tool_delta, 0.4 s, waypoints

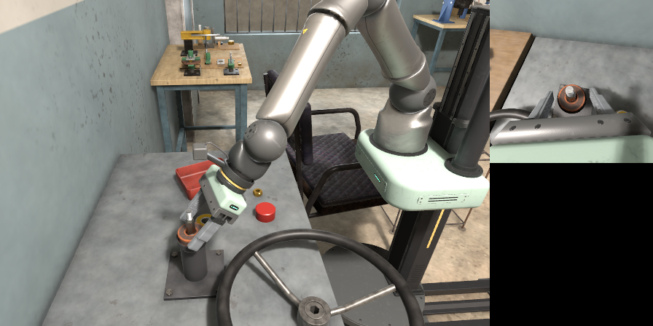R -102 458 479, -62 75 -21, -33 0 95, 70. Base. Camera 589, 0 54 84, 100 0 0

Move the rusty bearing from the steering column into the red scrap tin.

R500500500499501501469 B500500500
